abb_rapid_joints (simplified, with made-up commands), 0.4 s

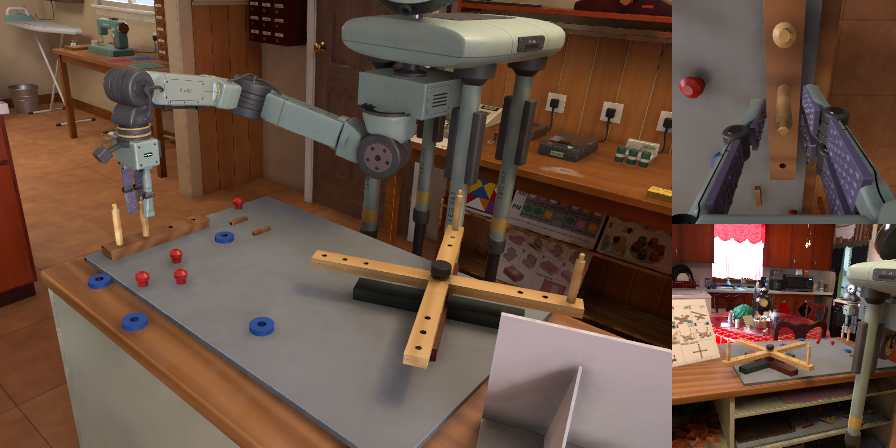R joints 66 105 -81 84 -76 101 16, 742 -210 101, 0 0 -100, 9 -100 0, 32. Torso joints 617. Base. Camera 1207 828 556, -64 -65 -41, -72 69 4
MoveAbsJ [65.8,104.8,-80.6,83.8,-76.0,100.6,15.7], v10, fine, tool0;
g_MoveTo 31.6;
Set_torso [616.8];
Set_base [0.0,0.0,0.0];

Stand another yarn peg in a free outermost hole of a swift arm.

MoveAbsJ [65.8,104.7,-80.7,83.9,-76.0,100.5,15.7], v10, fine, tool0;
g_MoveTo 0.0;
Set_base [0.1,0.0,0.0];
